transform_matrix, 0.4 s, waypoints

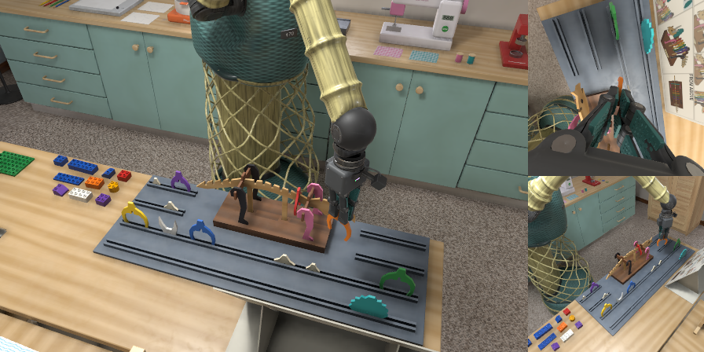R 854 -222 212, 0 0 -100, 24 -97 0, 6. Base. Camera 1408 -691 935, -68 33 -66, 45 89 -1
matrix: 0.970 0.242 0.003 0.854 0.242 -0.970 0.005 -0.222 0.004 -0.004 -1.000 0.212; gripper: 0.006
base: 0.000 0.000 0.000

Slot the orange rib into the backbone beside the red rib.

matrix: 0.981 -0.196 -0.008 0.763 -0.196 -0.981 0.004 -0.239 -0.008 -0.002 -1.000 0.254; gripper: 0.000
